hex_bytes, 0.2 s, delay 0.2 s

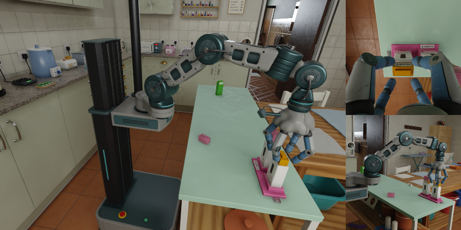R 377 379 514, 0 100 0, 82 0 57, 59, tips 0 -39 157, 39 0 157, 0 39 157, -39 0 157. Base. Camera 534, 1 44 90, 100 -3 0

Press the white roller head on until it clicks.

90B9976FD7FC7FC820A228007FF80D800800800800800800800800800800800800
